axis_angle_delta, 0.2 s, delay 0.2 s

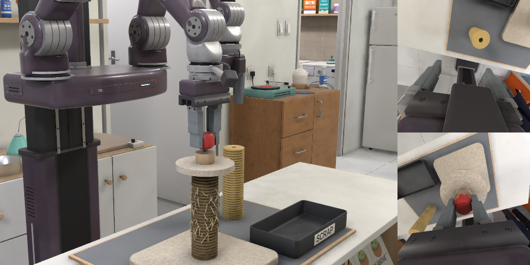R 552 -183 280, 0 1 -100, -19 -98 -1, 35. L 393 129 308, 0 0 -100, 0 -100 0, 94. Base. Camera 1158 -997 508, -59 78 -20, 79 61 0

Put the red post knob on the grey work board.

right position: -4.1 -1.6 1.5; rotation: -0.02 -0.03 -1.00 6.2; gripper: 0.0
left position: 0.0 0.0 0.0; rotation: 0.93 0.36 0.00 0.1
base: 0.0 0.0 0.0
